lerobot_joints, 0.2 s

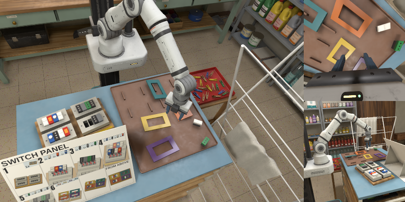R joints -16 38 87 0 55 -114, 638 168 962, 0 0 -100, 77 64 0, 58. Torso joints 505. Base. Camera 1052 -190 1779, -51 28 -81, 35 93 10
{"j1.pos": -16.3, "j2.pos": 38.2, "j3.pos": 86.6, "j4.pos": -0.2, "j5.pos": 55.3, "j6.pos": -113.7, "grip.pos": 52, "t1.pos": 504.8, "forward.pos": 0.0, "left.pos": 0.0, "turn_left.pos": 0.0}

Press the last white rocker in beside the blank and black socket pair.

{"j1.pos": -20.3, "j2.pos": 42.6, "j3.pos": 78.7, "j4.pos": 0.5, "j5.pos": 58.3, "j6.pos": -114.0, "grip.pos": 52, "t1.pos": 504.7, "forward.pos": -0.2, "left.pos": 0.0, "turn_left.pos": 0.0}
